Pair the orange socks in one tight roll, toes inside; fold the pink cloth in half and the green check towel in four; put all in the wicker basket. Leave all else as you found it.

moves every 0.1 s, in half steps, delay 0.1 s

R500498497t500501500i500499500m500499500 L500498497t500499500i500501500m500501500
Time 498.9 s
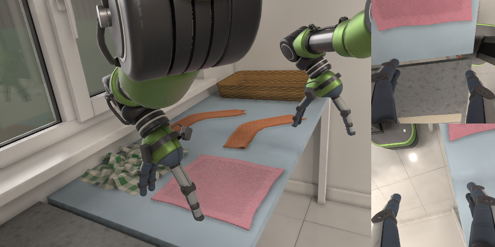C520 R587584443500600500428500570126t500425646i512574647m488574647e590507373 L483584373500600500572500430126t500575645i512426647m488426647e500497310

R496498501504502499500t500509500i500491500m500491500 L497498500501498502500t500491500i500509500m500509500
R486498508510506500500t500512500i500488500m500488500 L493498500504494502500t500488500i500512500m500512500
R470498520523514500500t500511499i500489499m500489499 L484496505505488504500t500489500i500511500m500511500
R454496532534522502500t500510499i500490499m500490499 L473496511508480507500t500489500i500511500m500511500
R442494539542528503500t500511500i500489500m500489500 L464492515509474508500t500489500i500511500m500511500
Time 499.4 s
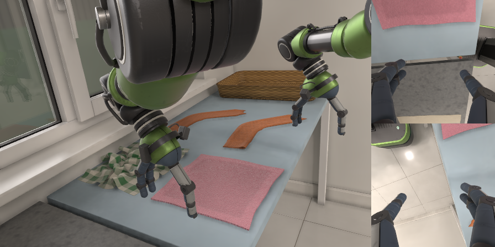C520 R583584447501599511433492574102t500440645i512559647m488559647e589507372 L480583375498600502576503435103t500561646i512441647m488441647e499497309

R432490542546534505500t500512500i500488500m500488500 L461492518512470509500t500489500i500511500m500511500
R428488537548538506500t500512500i500488500m500488500 L461490518512468509500t500489500i500511500m500511500
R427484533546542510500t500512500i500488500m500488500 L458490517512466509500t500489500i500511500m500511500
R427480526544544514500t500512500i500488500m500488500 L458488514512466509500t500489500i500511500m500511500
R427476520541546517500t500501500i500499500m500499500 L457488513512466506500t500489500i500511500m500511500
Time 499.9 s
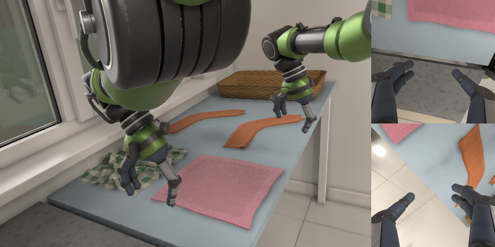C520 R567581457504590543458462582066t500458646i512541647m488541647e587508367 L471582379490599509589513456069t500543646i512458647m488458647e497498307

R429474509536548520500t500510499i500492499m500492499 L457486510512466506500t500496499i500503499m500503499
R430474501533550523500t500504500i500496500m500496500 L459486509511466504500t500485497i500512498m500512498
R431474492529552525500t500505500i500495500m500495500 L458484507511466504500t500496500i500503500m500503500
R432476484525552526500t500509499i500493500m500493500 L459484506510466503500t500486498i500512499m500512499
R433476475520552530500t500520495i500485497m500485497 L461482505510466503500t500504501i500498501m500498501
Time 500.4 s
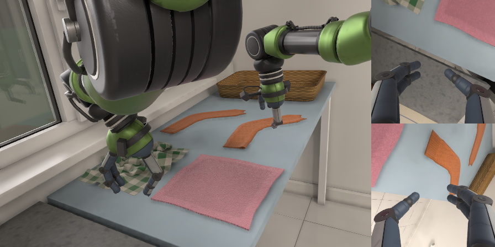C520 R552576458511578561497439579051t500466645i512534646m488534646e585510361 L462579382484598513596519481044t500530645i512469646m488469646e495499305

R435478467514554532500t500499500i500500501m500500501 L460482503510466503500
R438480459510554533500i500505501m500505501 L461482502508466501500
R438482452505554534500 L461482502508466501500
R438484445501554534500 L464480500507468500500
R437486437497552535500 L463480498509468498500
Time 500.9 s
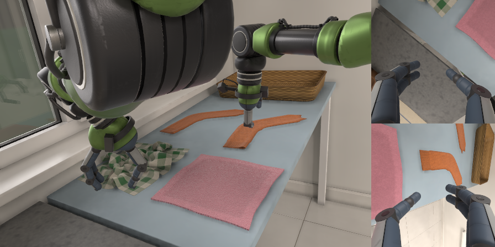C520 R538572449518577561543438566051t500466645i512533647m488533647e585511356 L453575383479597514598520508052t500535645i512466647m488466647e493500302

R439488431493552533500 L465480497509468498500
R439490423488552534500 L466480495509468498500
R440490418483550533500 L468480494508468497500
R439490411478550534500 L470480493508468497500
R438488406474548532500 L470480493506468495500
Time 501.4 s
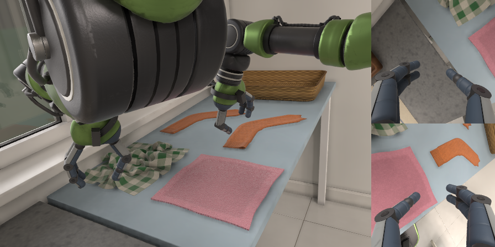C520 R524570432519587546578459546051t500465645i512534647m488534647e587511351 L445571382478596515593516532052t500535645i512466647m488466647e492500299

R438488402471548532500 L470480493508470494500
R438488396467546530500 L471478492508470494500
R440484392465544530500 L473478491508472494500
R443480393463540528500 L476480491507472492500
R448480396464536525500 L477480493505474494500
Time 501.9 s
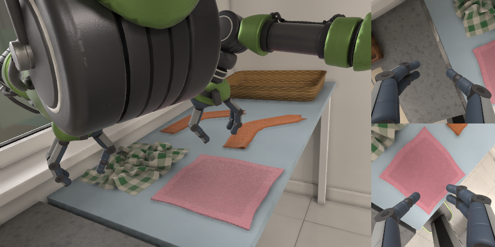C520 R510567410509598519597487522052t500465645i512534647m488534647e589512348 L439567381479597515584510553052t500535645i512466647m488466647e490501297

R456482413467530520500 L482484493505478494500
R466486433474522515500 L487488493505484496500
R480490457483514511500 L494492495503490498500
L498496497
hold
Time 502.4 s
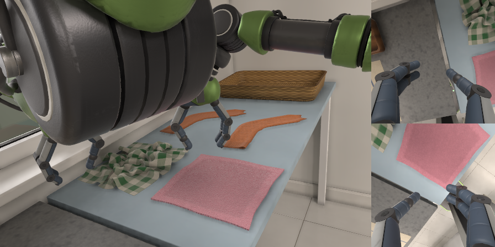C520 R502565396500600501600500507052t500465645i512534647m488534647e590512346 L436564380481597515578505563052t500535645i512466647m488466647e490501295

hold
R502498499 L502498499
hold
hold
L503496498
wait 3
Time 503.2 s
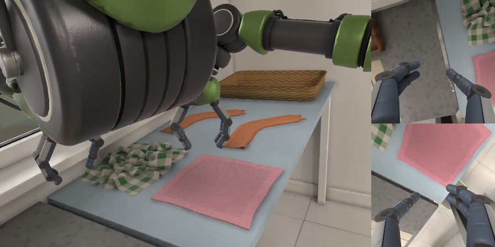C520 R502565396500600500600500507052t500465645i512534647m488534647e590512345 L436564380481597515577505563052t500535645i512466647m488466647e490502295

hold
B500497501
B500490503
B501481505
B501471507
B502461510
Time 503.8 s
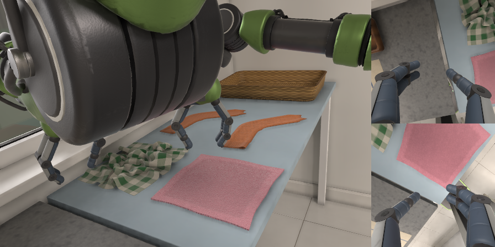C520 R504564398500600501600500508052t500465645i512534647m488534647e595512351 L438564382481597516577505564052t500535645i512466647m488466647e495502300

B502453512
B502447514
B502442515
B503438516
B503435517
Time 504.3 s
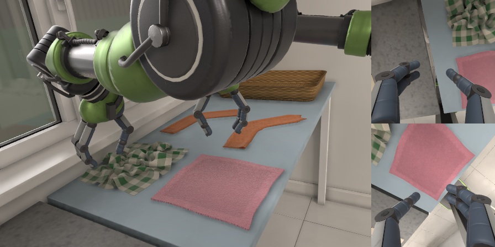C520 R518565416500600500599500513052t500465645i512534647m488534647e610512374 L452564397480597514574505568052t500535645i512466647m488466647e513502318

B503434517
B503435517
B503438516
B503441516
B502446514
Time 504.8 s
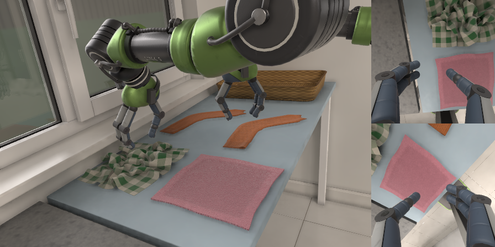C520 R533565439499600500598501519052t500465645i512534647m488534647e627512403 L469564416479597513569505572052t500535645i512466647m488466647e534502340

B502453512
B502461510
B501469509
B501478506
B500487503
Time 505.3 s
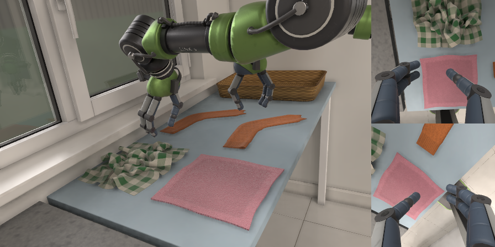C520 R541565453499600500597501523052t500465645i512534647m488534647e635512418 L478564427479597512566506575052t500535645i512466647m488466647e544502352

B501494501
B504494501
B509488501
B513479502
B517470502
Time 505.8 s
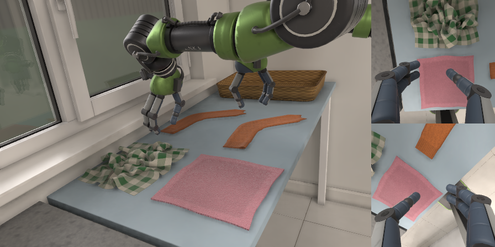C520 R541564458500600501597500524052t500465645i512534647m488534647e636512426 L478564431479597512566505575052t500535645i512466647m488466647e546501360

B522463503
B526457503
B529453504
B532449504
B534446505
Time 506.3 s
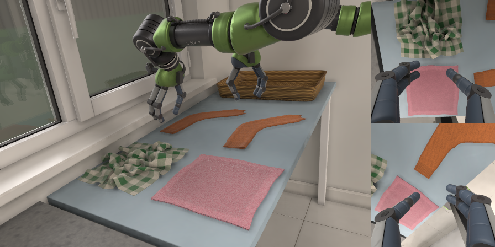C520 R542565484500600500597500525052t500465645i512534647m488534647e637512454 L479564457478597512565505576052t500535645i512466647m488466647e547501386

B535443505
B536441505
B537440505
B537440505
B535441505
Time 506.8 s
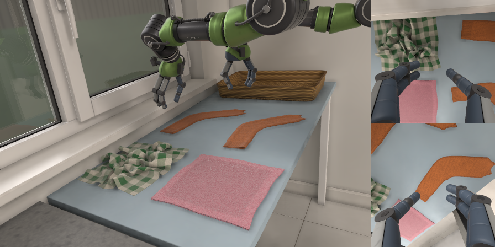C520 R541565519500600500596500527052t500465645i512534647m488534647e637512491 L479564491478597511563505577052t500535645i512466647m488466647e549502422

B534444504
B532448504
B530453504
B526458504
B522463503
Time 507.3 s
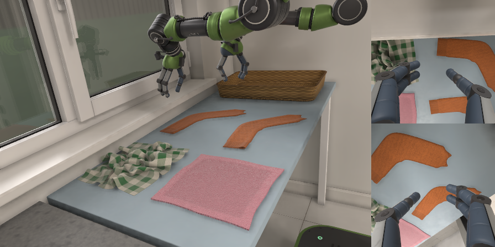C520 R540565551499600500596501528052t500465645i512534647m488534647e637512523 L479564522478597511562506578052t500535645i512466647m488466647e550502453

B518469502
B514477502
B510485501
B505492501
R500498493502500499500
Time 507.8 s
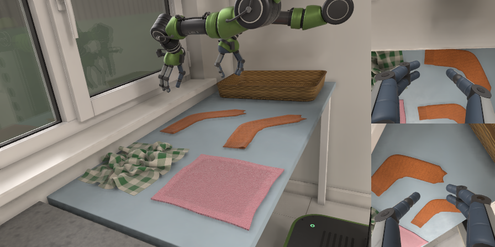C520 R540565566499600500596501529052t500465645i512534647m488534647e637512536 L479564536478597510562506579052t500535645i512466647m488466647e550502465

hold
hold
hold
hold
hold
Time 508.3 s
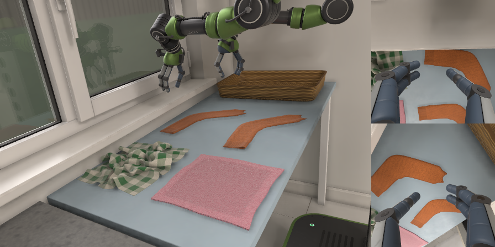C520 R540565565500600501596500529052t500465645i512534647m488534647e636512536 L478564535478597511562505579052t500535645i512466647m488466647e550502465

R503504500 L503504500
R503514498e498516501 L503514498e498516501
R502532496e498534501 L502532496e498534501
R502550496e497550502 L502548496e497548502
R502562499e497552502 L502562499e497550502
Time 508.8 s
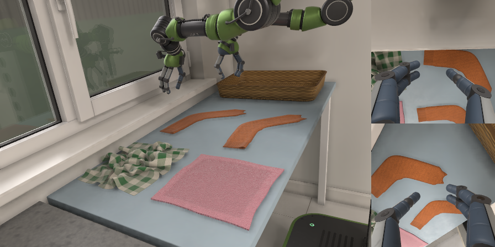C520 R540569566500600500596500529052t500465645i512534647m488534647e637517536 L479568536478597511562505579052t500535645i512466647m488466647e550506465

R500560500e497552502 L500560500e497548502
R501556502e498550501 L501556502e497548502
R502548499e498550501 L500546500e497548502
R502546499e498550501 L502546499e498550501
R502548499e498552501 L503548498e498550501
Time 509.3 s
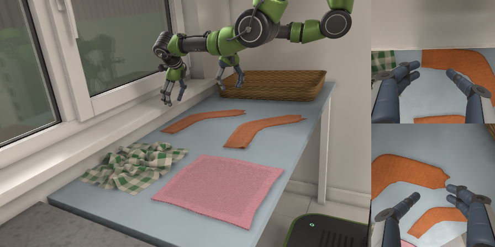C520 R540581566500600500596500529052t500465645i512534647m488534647e637528536 L478581536478597511562505579052t500535645i512466647m488466647e550517465

R502548499e497552502 L503548498e498550501
R502540499e497550502 L502540499e498550501
R502524499e497540502 L500524500e498538501
hold
hold
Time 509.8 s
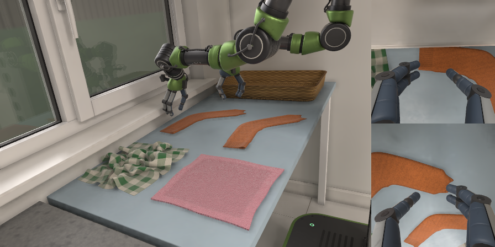C520 R540590566500600500596500529052t500465645i512534647m488534647e636537537 L478589536478597511561505579052t500535645i512466647m488466647e550527465

hold
L503500498
hold
hold
R500514500 L500514500
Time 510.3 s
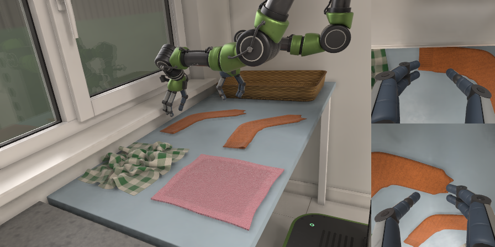C520 R540590566500600500596500529052t500465645i512534647m488534647e636537537 L478589536478597511562505579052t500535645i512466647m488466647e550527465

R498534501 L500534503
R498558504500502500500 L498558504
R496578505 L495578506500502500500
R498578504 L496578505
R498566501 L498566504
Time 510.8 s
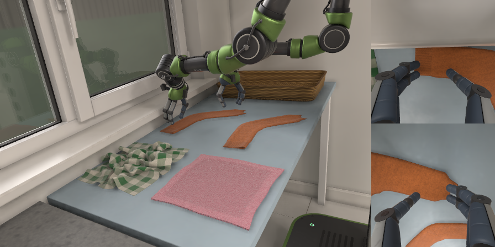C520 R539602566501600500596499528052t500465645i512534647m488534647e635537537 L477602537479597511562505578052t500535645i512466647m488466647e546524468

R500546500 L501546502
R502530499 L502530499
R502516499 L502520496
hold
R502516499
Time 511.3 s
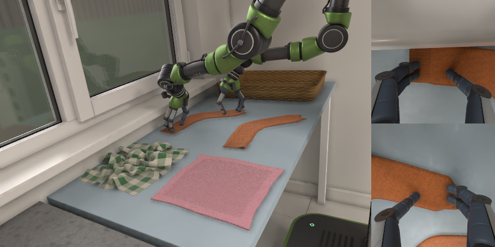C520 R539607567500600501596500528052t500465645i512534646m488534646e634537538 L477607537478597512562505578051t500534645i512466647m488466646e543522470

Rt500499501 Lt500502501
hold
Rm500500501 Lm500501501
hold
R502514499t500504501i500495501m500496501 L503516498t500496501i500505500m500505501
R500510497t500505500i500495500 L506512501
R498508497 L507510502497500502500i500505500
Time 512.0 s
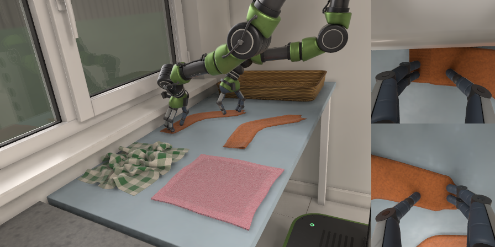C520 R539607567500600501596500528049t500467646i512532647m488533646e633537538 L477607537478597512562505578048t500533645i512469647m488466647e543522470

R498508497t500505500i500495500m500495500 L507510502t500495500i500505500m500505500
R495508496t500505500i500495500 L507510502497500502500t500495500i500505500m500505500
Rt500505500i500495500m500495500 L507510502i500506500m500506500
R496508495t500505500i500495500m500496500 L508510501496500501500t500496501i500505500
R496508495t500505500i500495500m500496500 L508510501t500496501i500505500m500505500
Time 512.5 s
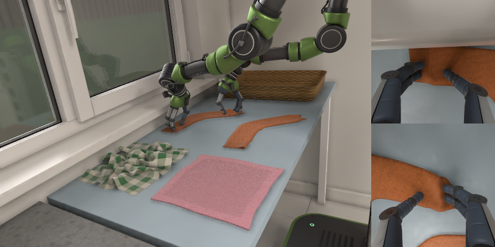C520 R537607566500600501596500528037t500473645i512526646m488529646e633537538 L478607539477597511563506578036t500527645i512477647m488472647e545523470

R495508496499500498500t500505500i500496500m500496500 L507510502494498502500t500496501i500505500m500505500
R496508495499500496500t500504500i500496500m500496500 L506510501t500496500i500505500m500505500
R496508495501500494500t500504500i500496500m500496500 L506510501495500504500t500496500i500506500m500505500
R496508495t500504500i500496500m500496500 L506510501495500504500t500496500i500506500m500505500
R498508497t500504501i500496501m500496501 L508510501494500505500t500496501i500506500m500505500
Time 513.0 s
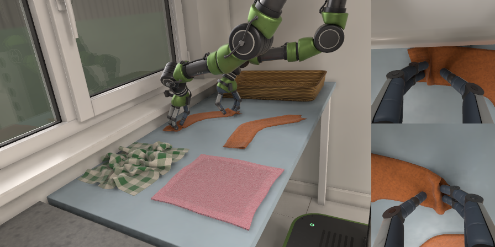C520 R535607566501600501596499528025t500480645i512521646m488524646e631537539 L479607540476597509562509578022t500521645i512484647m488478647e546523471

R498508497500500497500t500503501i500496501m500496501 L508510501494500505500t500497501i500506500m500505500
R498508497t500503500i500495500m500496500 L508510501492500506500t500497501i500506500m500505500
R498508497501500494500t500504500i500494500m500495500 L507510500491500504500t500496501i500506500m500505500
R496508495t500504501i500494500m500495500 L507510502491500504500i500506500m500505500
R496508495i500495500m500495500 L506510501t500497501i500506500m500505500
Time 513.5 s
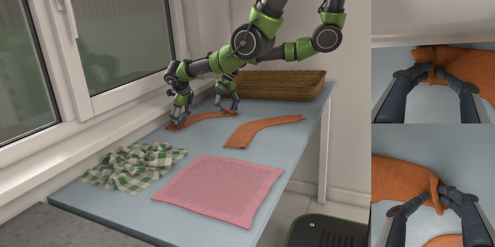C520 R534607565503600501596497528013t500486645i512514647m488518647e629536539 L480607541472596504562514577008t500513645i512492647m488485647e547523472

R498508497t500504501i500494500m500495500 L506510501t500497501i500507499m500506500
R500508497t500504500i500494500m500495500 Lt500497501i500506499m500506500
Rt500504500i500494500m500495500 Lt500497501m500506500
Rt500504500i500494499m500495500 Lt500500501i500502499m500502499
Rt500499500i500494499m500495500 Lt500491496i500510495m500509496
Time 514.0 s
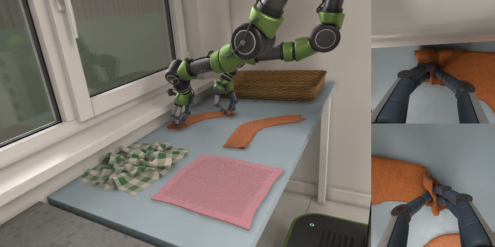C520 R533607565503600501596497528002t500491645i512508647m488512647e628536539 L481606542471596503562516577000t500510646i512496648m488489647e547523473

Ri500498499m500494500 L504510495t500481490i500518491m500517493
R508502497m500494499 L507502492t500475485i500523487m500521490
R511490492500498500500m500494499 L513488487500498497500t500477486
R522466486500496500500t500499501m500494500 L522466483500494493500
R535438476500494503500m500494499 L532438473502492489500
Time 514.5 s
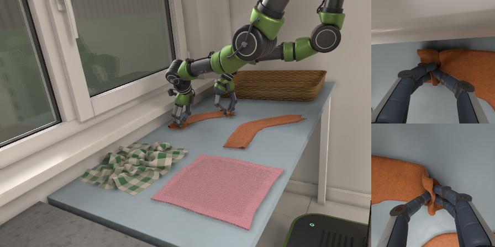C520 R534606564504600501596496529002t500488646i512507647m488506647e630537539 L482605541473596503561515578000t500507644i512498647m488493645e550525471

R544412472500492503500m500496499 L542414466505490486500
R552400466498490504500t500512495i500491497m500492496 L551400458505490484500
R554398466498490504500t500521489i500484493m500485492 L557398456504488482500
R559406465497490502500t500527484i500479489m500479488 L562406455503488480500
R567424466498490501500 L570424454501488482500
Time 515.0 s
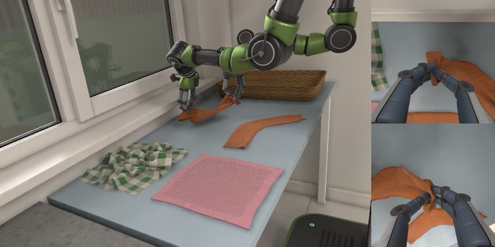C520 R544587558500600501594500535000t500490645i512504646m488504647e640538535 L492587533483598504557506582000t500506644i512498647m488493645e557530463

R579446465500488500500 L584446451501488484500
R592466462500488500500t500524486 L597464446497488487500
R599480462500490500500 L607478443496490485500
R599488462499490498500 L609486445495490486500
R594492466499492498500 L606492447496490488500
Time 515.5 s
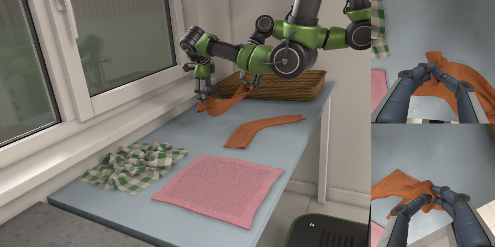C520 R564577549499600500590500543000t500491644i512504646m488504647e660536527 L514577521495600502549501587000t500506643i512498647m488493645e573536450

R581494471499492498500 L588494458496492491500
R561494478500494500500 L567496466497494492500
R539496485 L541496478498496494500
L521498489
hold
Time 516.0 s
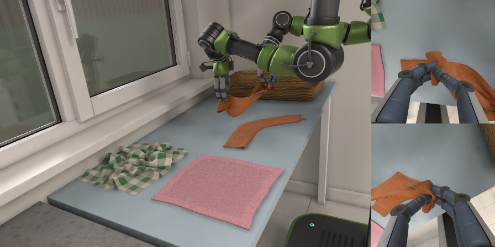C520 R576576545500600500589500546000t500491644i512504646m488504647e672532523 L528576514500600500545500589000t500506643i512498647m488493645e582538442

R502500499
hold
hold
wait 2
R503500498 L500502497
hold
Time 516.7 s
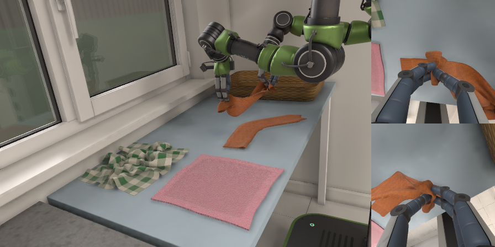C520 R576576545500600500589500546000t500491644i512504646m488504647e672532523 L528576514500600500545500589000t500506643i512498647m488493645e582538442

hold
hold
R507508492502500496500 L507508492495500504500
R510518487506500491500 L509518486489500506500
R517536477511500482500 L516536475482500509500
R524552469513500475500 L522550466475500514500
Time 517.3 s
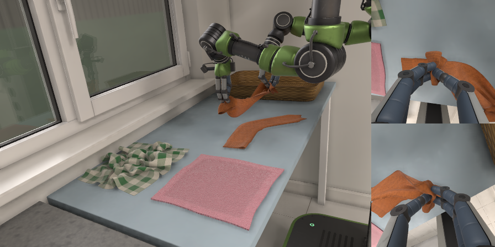C520 R578578544503600502588496546000t500491644i512504646m488504647e673532525 L528578513498600496545504589000t500506643i512498647m488493645e584538441

R530562464514500472500 L527562459474500515500
R532564463512500476500 L527564457475500514500
R532558463508500484500 L526558458483500508500
R530552464506500491500 L524552459491500504500
R529548465 L522548460
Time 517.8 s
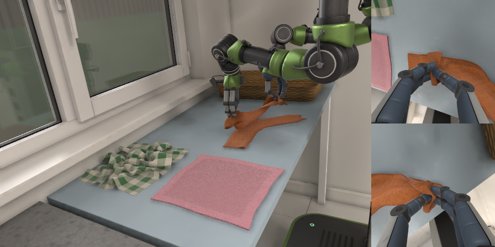C520 R584591536521597511586477545000t500491644i512504646m488504647e674532532 L533591504490597479544523587000t500506643i512498647m488493645e589537435

R527546467498500501500 L522546463500500500500
R521542471496500508500 L521542469506500498500
R516538475494500512500 L517538477511500494500
R511534482491500517500 L515534483517500492500
R506530485489500521500 L511530492521500489500
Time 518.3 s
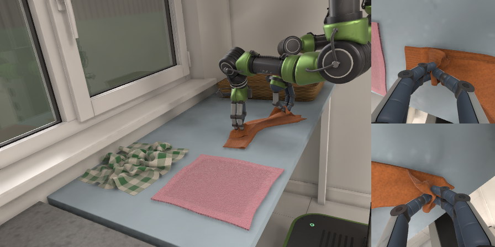C520 R589601530517598509587480546000t500491644i512504646m488504647e680530535 L538601497491598482544520587000t500506643i512498647m488493645e595536430

R503526488487500523500 L509528496524500489500
R502524489489500521500 L508524497523500490500
R501520492491500517500 L506518498518500491500
R501514494494500515500 L505514496512500493500
hold
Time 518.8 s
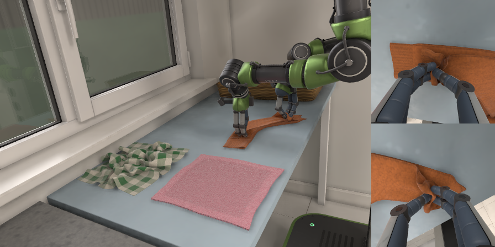C520 R589606527502600501588497547000t500491644i512504646m488504647e686527533 L539606497499600498545502589000t500506643i512498647m488493645e599536429

Rm500480489
hold
hold
R503502500t500520489i500486492m500484491 L502506496t500483490i500517490m500514493
R504502502t500502497i500504498m500503497 L501506494t500501498i500497498m500497499
R507502502t500480501i500524501m500523500 L500506493t500523502i500476500m500478501
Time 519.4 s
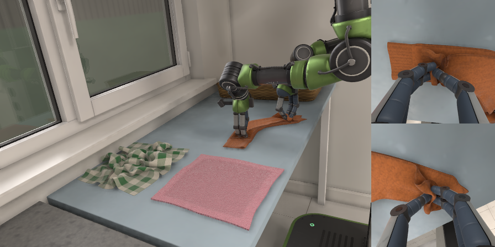C520 R589607527499600500588500547000t500491644i512504646m488504646e687526532 L539606496500600500545500589000t500506643i512498646m488493645e599536429

R508502504t500472502i500529501m500530501 L498504491t500526503i500471501m500473502
R508500504t500472502i500531501m500529501 L497502490t500531502i500469501m500472501
R508500504t500481500i500525500m500523500 L497502490t500526501i500471500m500478500
R507500502t500488499i500518499m500516499 L497504492t500521500i500477499m500484499
R507500502i500513499m500511499 L498502494t500515499i500483498m500489499
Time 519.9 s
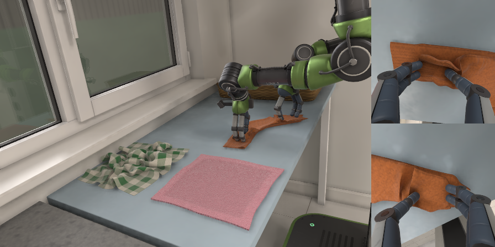C520 R590607528500600500588500547060t500461645i512538646m488538646e689525531 L539607494500600500545500589059t500539645i512463646m488462646e600536429

R508500504t500503500i500497500m500497500 L497502492t500508499i500501500m500501500
R508500504t500517499i500484500m500485500 L497502492t500503500i500508501m500507501
R508500504t500527495i500475498m500477498 L497500492t500499501i500510502m500508501
R507500502t500527493i500476496m500477496 L497500492t500496501m500506501
R507500502t500517495i500483497m500483497 L497500492t500493501i500505500m500504500
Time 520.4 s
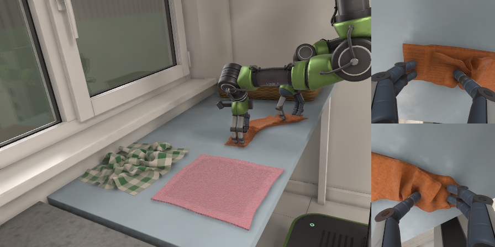C520 R592607529500600500588500547032t500477642i512526645m488526645e690525530 L538607493500600500545500589069t500548645i512461646m488462646e600536429

R507500502t500505500i500492499m500492499 L497502492t500492501i500503500m500503500
R508500504t500498503i500498501m500498501 L497502492t500492501i500503500
R508498504t500496504i500501502m500501502 L496502491t500492500m500500501
R508498504t500496503i500502502m500502502 L496502491t500493500i500501500m500499500
R505498504t500497502i500502502 L496502491t500494500i500499500
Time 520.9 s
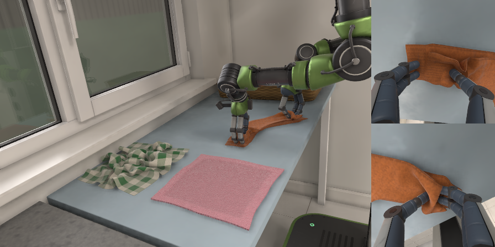C520 R594607530500600500588500547016t500484643i512516644m488516645e691524528 L538607492500600500545500589057t500539646i512466647m488465647e601536430

R505500504m500501501 L496502491t500495500i500498500m500498500
R505500504t500498501 L496502491
Rm500501501 Lm500499500
R503498500 L498500497
R502486499 L499488498t500498500
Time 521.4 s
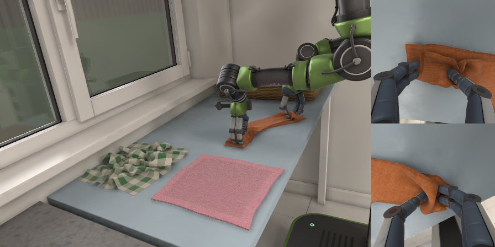C520 R595607530500600500588500547021t500480645i512518646m488518646e692523527 L537607490500600500545500589055t500536646i512464646m488464647e601536430

R502468499t500499500 L499470498
R502442499i500501501 L500442500t500499500
R502418499 L500418500t500502500
R502404499t500492501i500509501m500509501 L502404499
R500402500t500484501i500517500m500517500 L502404499
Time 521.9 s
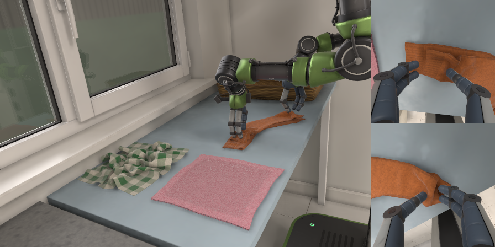C520 R595596530500600500588500547023t500479645i512519647m488519646e695521527 L536596490500600500545500589054t500535646i512464646m488464647e602535429

R500420500 L502420499
R500442500t500491500 L500442500t500501500
R500468500 L500466500
hold
hold
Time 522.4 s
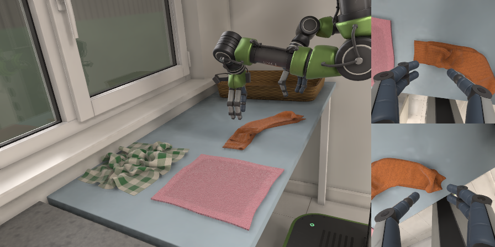C520 R595582530500600500588500547055t500464646i512536647m488535646e696521526 L537582490500600500545500589056t500537646i512464646m488464647e601536429

hold
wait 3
R497500500 L498502501
hold
hold
hold
